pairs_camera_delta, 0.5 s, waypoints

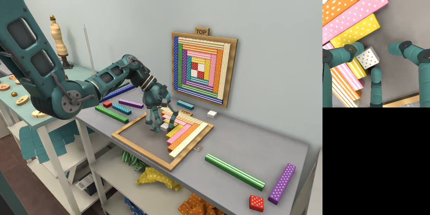R 3 65 742, 19 90 39, -97 10 24, 45, tips 0 -31 152, 25 15 152, -28 16 152. Base. Camera 472, -3 -86 -52

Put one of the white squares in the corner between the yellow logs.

position x=+22 y=+8 z=-14 rotation rx=+0.0 ry=+0.0 rz=+0.2 grip=-1 thumb thumb_x=+0 thumb_y=+0 thumb_z=+0 index index_x=+0 index_y=+0 index_z=+0 middle middle_x=+1 middle_y=-1 middle_z=+0 | base forward=+0 left=+0 turn_left=-0.1
